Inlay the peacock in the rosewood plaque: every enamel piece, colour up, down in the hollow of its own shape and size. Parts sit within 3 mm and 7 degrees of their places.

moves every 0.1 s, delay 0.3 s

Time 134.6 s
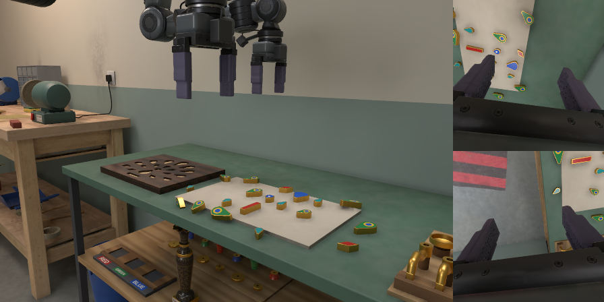C512 R492510404500600500568500573094e405455430 L530513494500600500568500573094e449463534

hold
R498500499 L501500499499500498500
R495501497 L504499498499500496500
R487504493501500500500 L509497495496500489500
R479506487502500499500 L516492490492501480500
R468508482503500499500 L516486484489502475500
R463508479502500499500 L516477479486502472500
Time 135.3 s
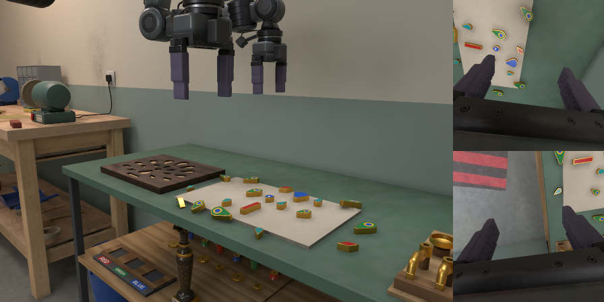C512 R490511403500600500568500573094e404456430 L532513493505600498568498573094e449463534

R460507478501501499500 L511468474482503472500
R457507477 L504460472480504473500
R455506476 L497452470478504474500
R453504477 L491445470476505475500
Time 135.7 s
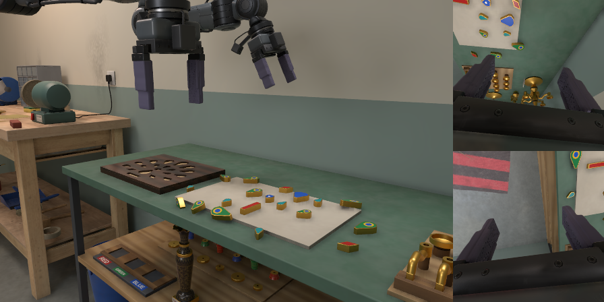C512 R476514395502600504568496573094e395459433 L539505485542589479567486573094e441461543

R453502478499500501500 L483441472475506478500
R453501479498500502500 L477438476474506480500
R459500482497499501500 L477444481477505484500
R467499486498499501500 L479455487482505488500
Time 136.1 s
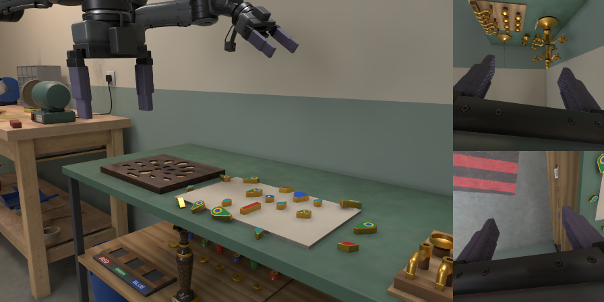C512 R455516385502600504569496572094e383462438 L536483472567555450567486573094e424456546

R479499491499500501500 L485468493487504492500
R489499496499500501500 L492483497493502496500
R496499498 L497493498497501498500
hold
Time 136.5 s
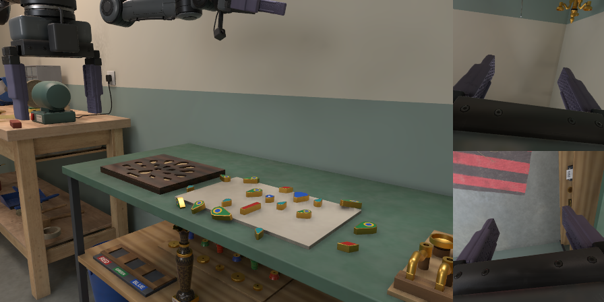C512 R438516378501600501568499573094e374463441 L526461465570522432570494571094e413449552

hold
hold
hold
R500502500 L500502500
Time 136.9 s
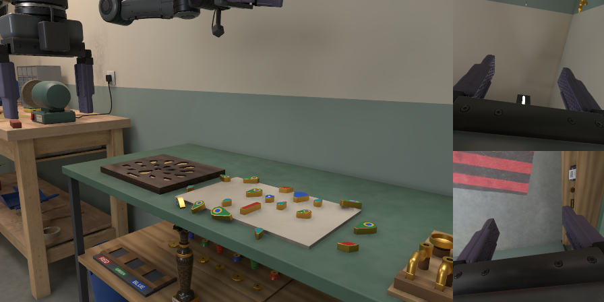C512 R436516378500600500568500573094e373463442 L525457464570517431571496570094e412448553

R500507500e500506500 L500507500e500506500
R500513500e500514500 L500513500e500514500
R500518500e500519500 L500518501e500519500
R500522500e500520500 L500522500e500520500
R500525500e499520500 L500525500e500520500
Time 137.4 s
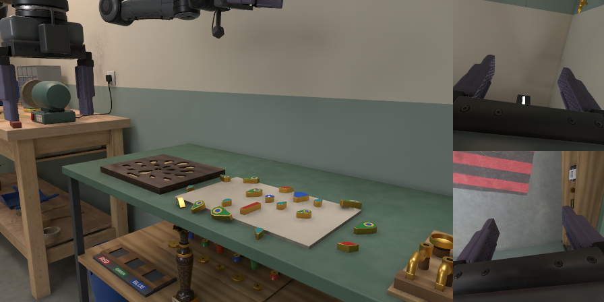C512 R436517378500600500568500573094e372464441 L525459464570517431571496570094e412449554

R500523500e500520500 L500522500e500520500
R500520500e500520500 L500520500e500520500
R500519500e500520500 L500519500e500520500
R500520500e500520500 L500520500e500520500
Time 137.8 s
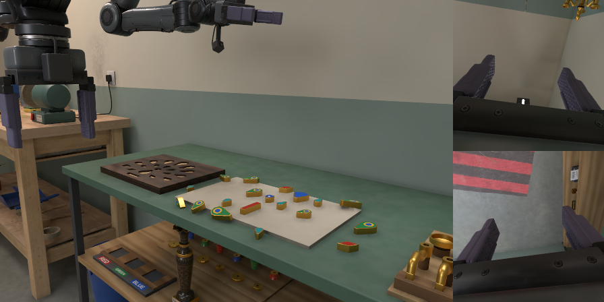C512 R436527378500600500568500573094e372473441 L525469465570517431571496570094e412458554

R500520500e500520500 L500520500e500520500
R500520500e500520500 L500520500e500520500
R500519500e500520500 L500519500e500520500
R500519500e500520500 L500519500e500520500
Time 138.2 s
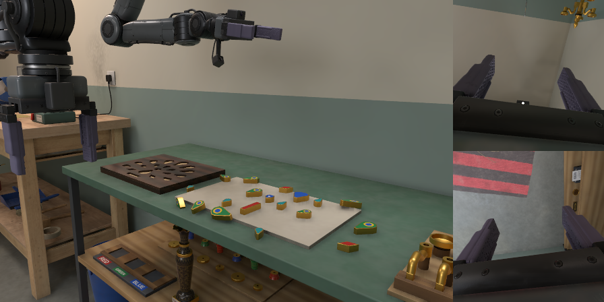C512 R436536378500600500568500573094e372482441 L525478465570517431571496570094e412467554

R500520500e500520500 L500520500e500520500
R500520500e500520500 L500520500e500520500
R500519500e500520500 L500519500e500520500
R500517500e500520500 L500517500e500520500
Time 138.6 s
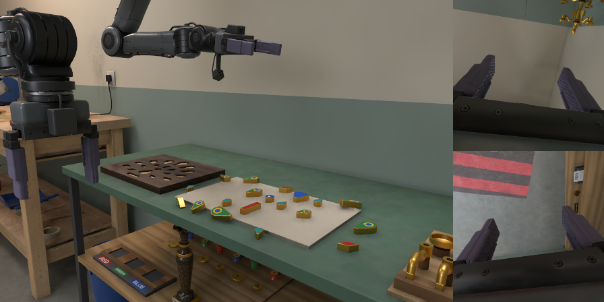C512 R436545378500600500568500573094e372491441 L525487465570517431571496570094e412476554

R500513500e501520501 L500513500e500520500
R500507500e501512501 L500507500e500512500
R500502500
hold
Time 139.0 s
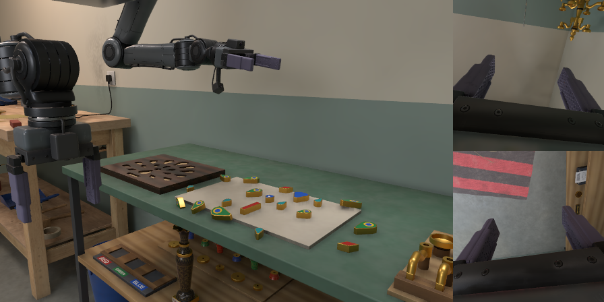C512 R436554378500600500568500573094e372500441 L525496465570517431571496570094e412485554

hold
hold
hold
Le502500504
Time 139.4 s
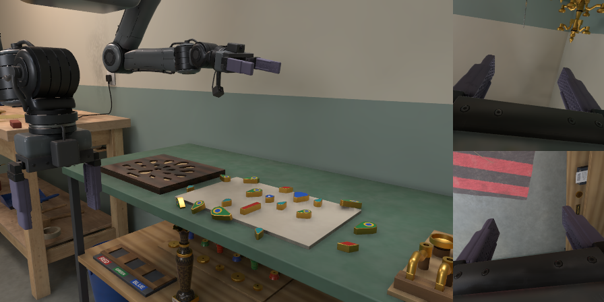C512 R436555378500600500568500573094e373503442 L525497465570517431571496570094e412488554

Le507501511
Le507501512
hold
hold
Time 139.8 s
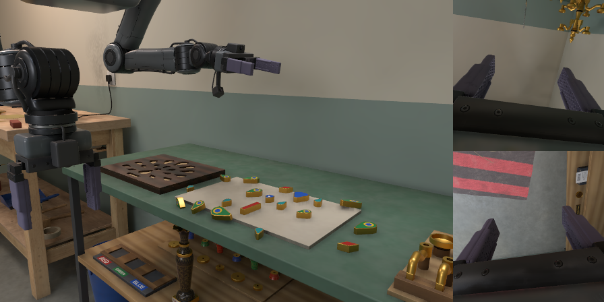C512 R436555378500600500568500573094e373503442 L525497465570517431571496570094e413488554

hold
B500500502
B499499507
B497499514
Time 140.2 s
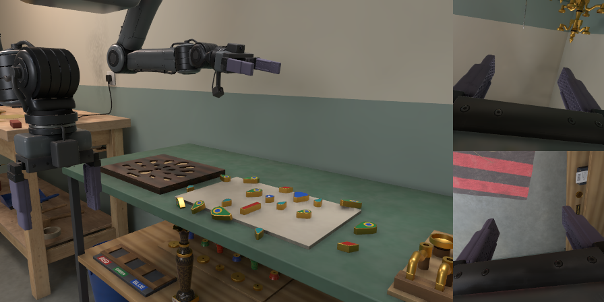C512 R436555378500600500568500573094e373503442 L525497465570517431571496570094e414488557

B496498521
B495497528
B494497534
B494497539
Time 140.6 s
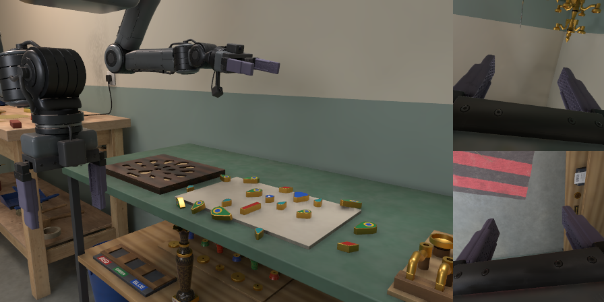C512 R439555379500600500566500575094e373503441 L525497468572517433569496573094e412488558

B493496545
B491495551
B490494556
B490494561
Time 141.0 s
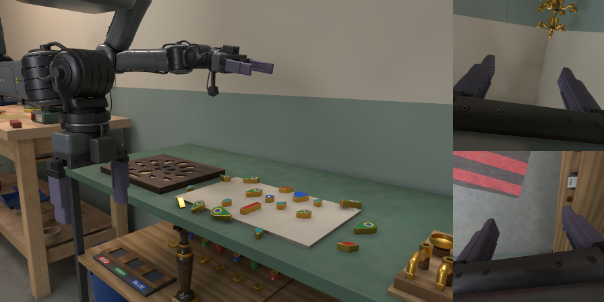C512 R448556384500600500557500582094e376503439 L524497483579517441560496580094e403488559

B490494565
B489493569
B488493572
B487493575
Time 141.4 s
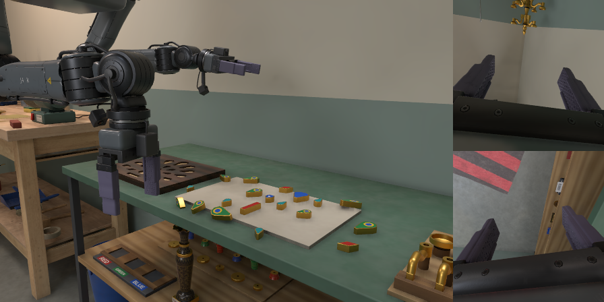C512 R462556394500600500542500591094e381503435 L519497505588517456545496589094e387488558

B487492578
B487492579
B487492580
B487492581
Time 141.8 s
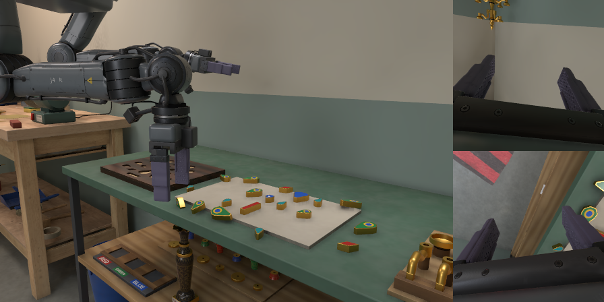C512 R477556411500600500520500598094e388503432 L507497532596517478523496597094e367488554

B487492582
B486492582
B486492581
B487492580
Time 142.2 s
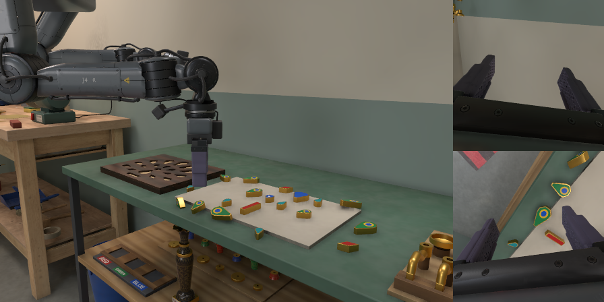C512 R488556433500600500494500600094e397503431 L487497557598517502498496600094e346488543

B488492577
B488492575
B488493572
B488494569
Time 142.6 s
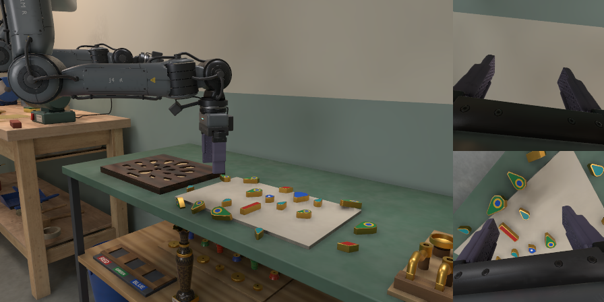C512 R494556456500600500470500595094e406503432 L461497576595517527473496596094e328488527

B489494565
B490494561
B491494556
B492495551
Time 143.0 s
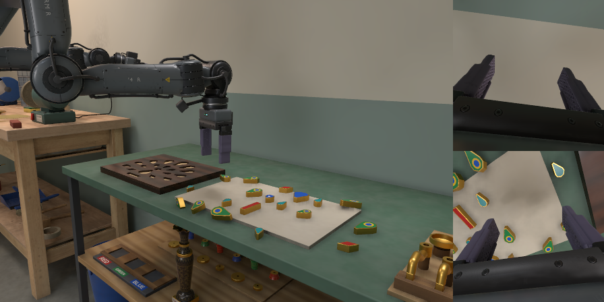C512 R493556480500600500447500585094e415503435 L432497589585517549451496587094e314488506

B492496546
B493497539
B494497533
B495497527
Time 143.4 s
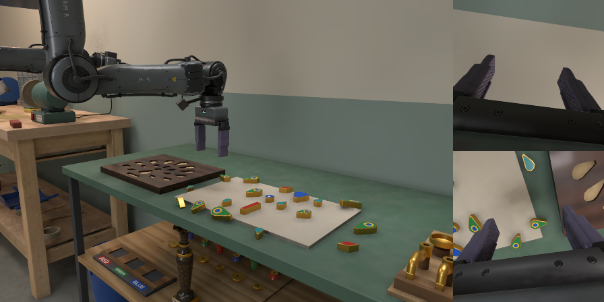C512 R490556495500600500434500575094e420503438 L412497592576517563437496578094e309488492

B497498521
B498499515
B499499508
hold
